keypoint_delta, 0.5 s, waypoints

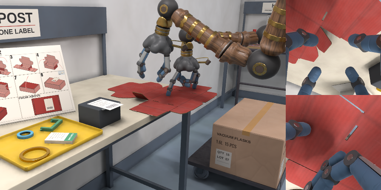R 228 399 1428, 4 100 5, -75 6 -65, 174, tips 0 -66 177, -25 0 112, -4 128 169, 17 0 147. L 39 265 1209, -21 96 18, 63 28 -72, 80, tips 0 50 179, 50 0 179, 0 -50 179, -50 0 179. Base. Camera 1264, 0 29 96, 100 0 0

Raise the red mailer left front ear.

R498509497497493495520507517t500500500i500500501m499487507r504500495 L545515450475503538469464524t500501500i500500500m500500500r500500500 B500500500
